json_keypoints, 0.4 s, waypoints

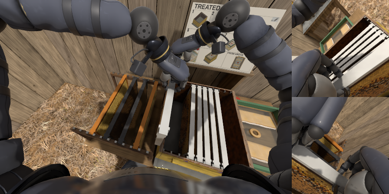R 509 -133 509, 14 -4 -99, 29 96 0, 8, tips 14 32 123, 15 65 124, 6 45 63, -10 43 56, -22 42 51. L 376 -94 508, 12 -3 -99, 28 96 1, 9, tips 16 -30 124, 16 -63 125, 7 -45 62, -10 -43 56, -22 -42 51. Base. Head 0 54. Camera 125 -1 806, 58 0 -81, 0 -100 0
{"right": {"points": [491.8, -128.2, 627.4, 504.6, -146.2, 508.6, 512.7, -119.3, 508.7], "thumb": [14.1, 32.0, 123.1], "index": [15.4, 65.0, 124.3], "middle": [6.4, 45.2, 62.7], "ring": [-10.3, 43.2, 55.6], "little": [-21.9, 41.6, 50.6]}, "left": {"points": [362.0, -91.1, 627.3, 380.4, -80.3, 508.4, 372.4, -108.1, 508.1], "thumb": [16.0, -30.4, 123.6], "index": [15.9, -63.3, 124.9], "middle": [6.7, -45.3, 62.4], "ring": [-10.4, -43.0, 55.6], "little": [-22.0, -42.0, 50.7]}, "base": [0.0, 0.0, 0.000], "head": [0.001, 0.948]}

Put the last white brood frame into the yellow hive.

{"right": {"points": [461.6, -253.1, 632.0, 474.9, -267.8, 513.2, 480.7, -248.6, 513.2], "thumb": [20.0, 69.7, 104.0], "index": [23.0, 26.1, 103.7], "middle": [6.5, 45.3, 62.7], "ring": [-10.1, 42.7, 55.7], "little": [-21.4, 41.6, 50.6]}, "left": {"points": [336.0, -215.9, 631.9, 354.2, -210.4, 513.0, 348.7, -229.6, 513.0], "thumb": [20.8, -70.0, 102.7], "index": [23.5, -23.4, 101.9], "middle": [6.7, -44.5, 63.0], "ring": [-10.7, -43.3, 55.4], "little": [-21.5, -41.9, 50.7]}}
